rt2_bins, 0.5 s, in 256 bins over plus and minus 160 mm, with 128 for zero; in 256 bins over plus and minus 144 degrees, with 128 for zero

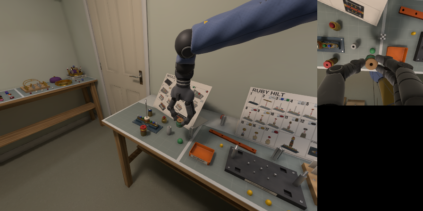R 673 -90 1008, 0 0 -100, -55 -83 0, 25, tips 0 -23 177, 15 22 178, -15 26 178. Base. Head 2 28. Camera 147 -1 1364, 88 3 -47, 3 -100 0

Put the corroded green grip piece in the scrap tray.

0 73 60 85 128 128 128 238 128 128 128 128 128 128 128 128 128 128 128 128 128 128
